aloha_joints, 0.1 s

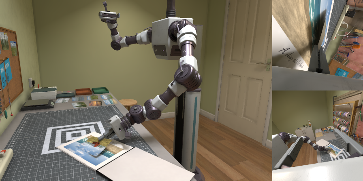R joints 68 52 -19 117 -53 34 -84, 439 -95 662, 7 100 -7, 100 -7 4, 104. L joints 27 47 -75 75 26 -23 -19, 609 362 27, 88 5 -48, 48 2 88, 1. Torso joints 800. Camera 718 1201 455, -32 -92 -22, -94 33 0
[0.478, 0.820, -1.313, 1.308, 0.448, -0.407, -0.335, 0.01, 1.193, 0.900, -0.325, 2.049, -0.933, 0.592, -1.473, 1.00, 0.800]

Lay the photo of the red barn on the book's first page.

[0.477, 0.837, -1.311, 1.339, 0.445, -0.423, -0.339, 0.39, 1.193, 0.900, -0.325, 2.049, -0.933, 0.592, -1.473, 1.00, 0.800]
